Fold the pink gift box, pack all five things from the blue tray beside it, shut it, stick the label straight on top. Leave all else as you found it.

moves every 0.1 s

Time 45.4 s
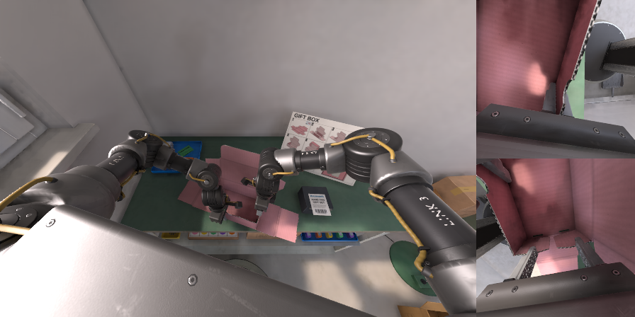C551 R527671323502600503529497596074e578571312 L486691316513599496470500405003e425596340

hold
hold
hold
R500509500e499503498 L502501503e501495500
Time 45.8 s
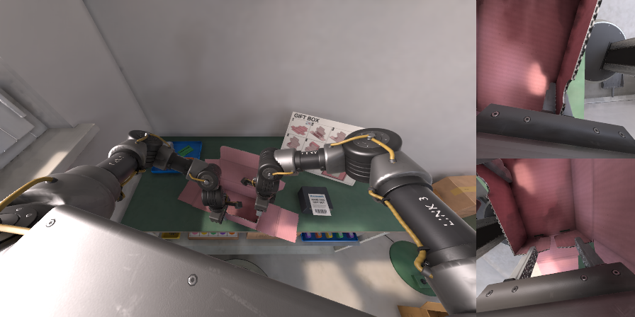C551 R527671322501600502529497596074e578571312 L486691316513599496470500405003e425596340

Re498501498 Le501493498
Re498501497 Le500493496
Re498501496 Le500493494
Re497500495 Le500492493
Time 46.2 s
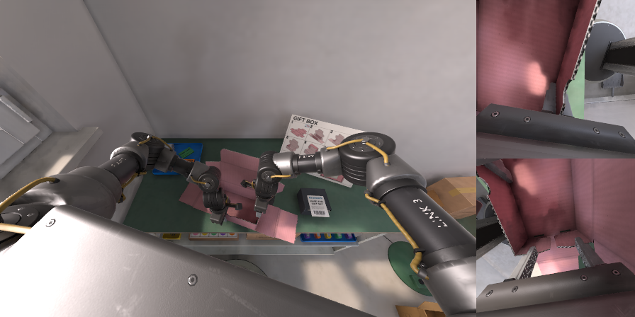C551 R527675323501600502529498596074e577574312 L487695316513599496470500405003e426598339

R501509500e497499495 Le500492493
Re497500495 Le501492493
Re496499494 Le501491493
Re496499494 Le502491493
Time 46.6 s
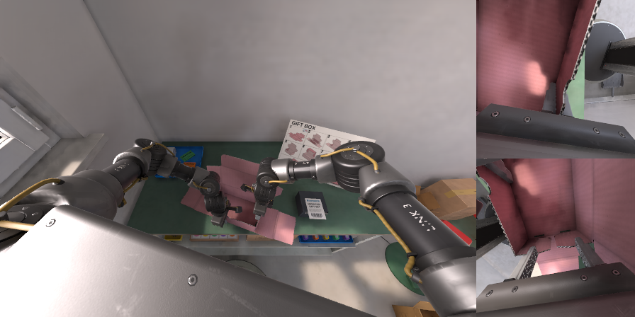C551 R527685323501600502529498596073e575581310 L487704316513599496469500405003e427603336

Re496499495 Le502492494
R502508500e497500495 L502500503e501494495
Re498501496 Le501495496
hold
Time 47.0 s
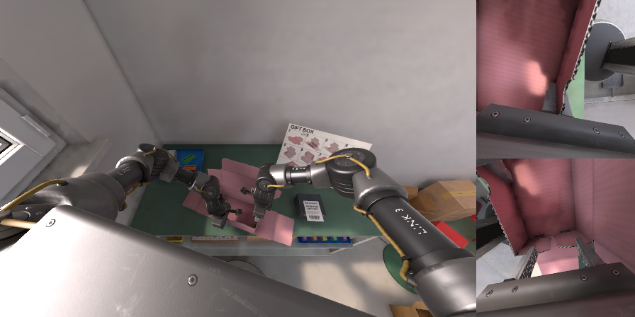C551 R527691323501600502529498596074e574585309 L487711316513599496470500405003e428607334

hold
hold
R502505500497503501500
R502502500497505501500
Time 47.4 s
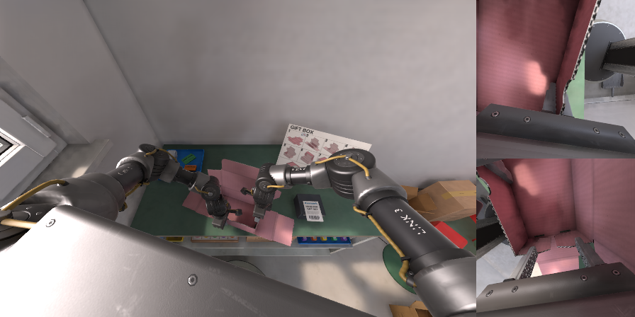C551 R527691322501600502530498595074e574585309 L487711316513599496470500405003e428607334

R503500499498504501500
R504499498
R503500497
R501502497 L500500501
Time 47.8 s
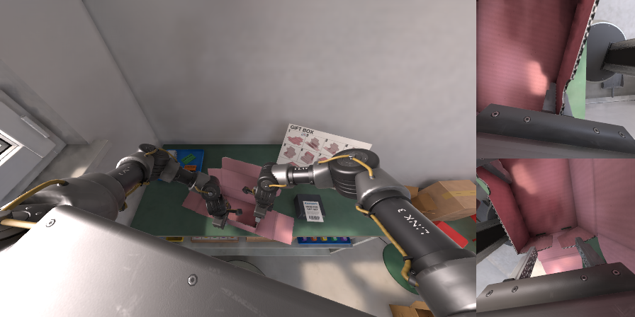C551 R528690322500600501533499594075e575585308 L487711316513599496470500405003e427607333

R498504495
R497506494
R498508494
R499508495
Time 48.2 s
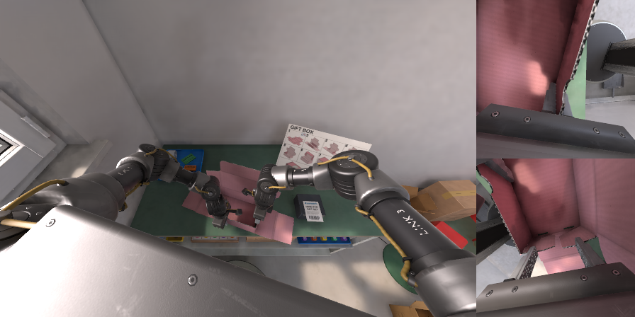C551 R528691320501600501533499594073e575586308 L487711316513599496470501405003e427607333

R499508495
hold
hold
R499508497 L500500501499498500519
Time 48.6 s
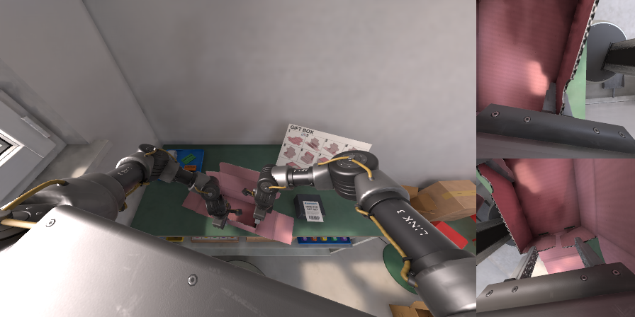C551 R527691320500600500533499594073e575586308 L487711316513599497470501405003e427607333

L500498501
R500508498 L499485501
L498468501
L499454502
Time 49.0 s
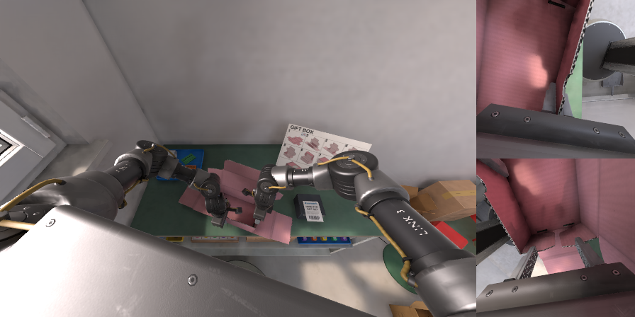C551 R527692320500600500533500594074e575586308 L486703316511599497470501404003e427604335

R499508499 L498448503
L492450511e480465514
L482460519498497497491
L472477528498488499500
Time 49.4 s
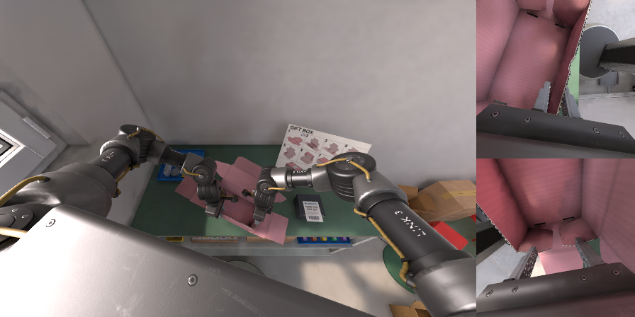C551 R527693320500600500534500594075e574587307 L481686321513599497474501403015e420592341

L465492535498477501500
R501503500 L462499540498470503500
L458501541497468504500
L461502539498468504500
